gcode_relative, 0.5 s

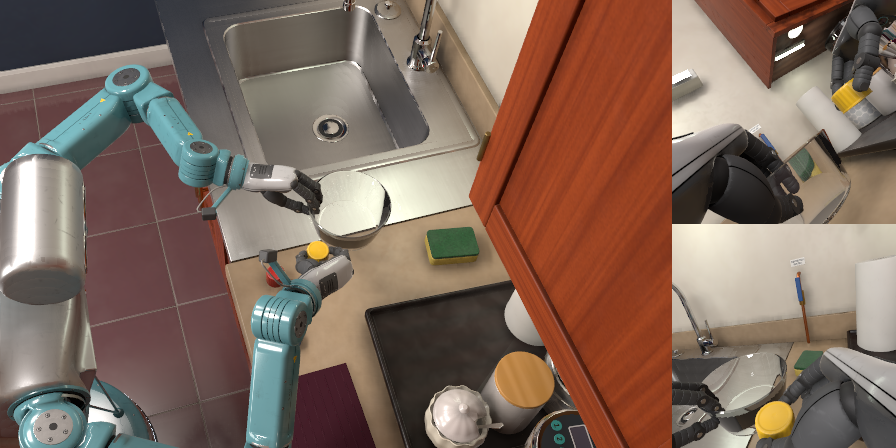R 614 -60 143, 5 79 -61, 100 -7 -1, 20, tips 15 21 124, 15 70 125, 6 44 66. L 638 64 101, 62 -34 -71, -66 26 -70, 0, tips 15 -40 124, 21 -57 124, 4 -54 125. Camera 352 -705 1266, 23 51 -83, 95 -31 7

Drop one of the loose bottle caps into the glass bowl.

T1 G91 G1 X75.6 Y65.8 Z23.1 A1.6 B-0.4 C14.1 S5.5
T1 M100 (middle) 0.0 1.0 -2.0
T2 G91 G1 X0.0 Y-0.1 Z0.0 A0.0 B0.0 C0.0 S0.0
